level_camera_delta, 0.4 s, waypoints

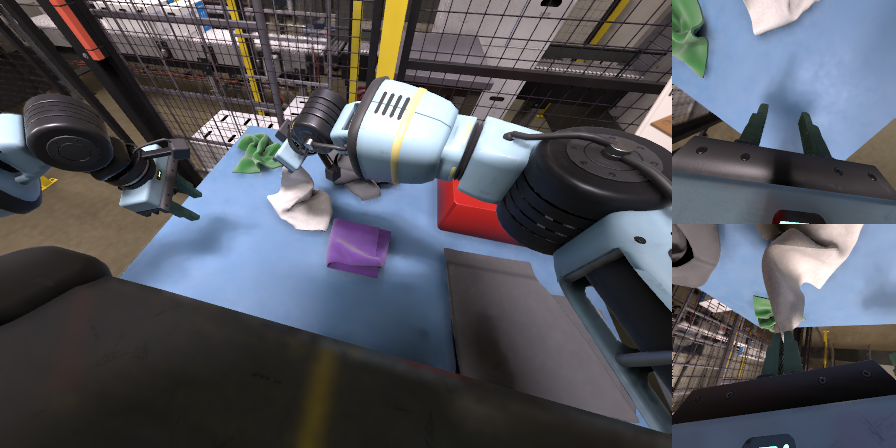R -116 337 443, -46 70 55, -49 31 -81, 3. L -304 363 310, 15 95 26, 13 24 -96, 44. Base. Head 14 54. Camera 500, 0 81 58, 100 0 0

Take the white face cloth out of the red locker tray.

R499541508501507498497 L517508488497485512501 B500500500
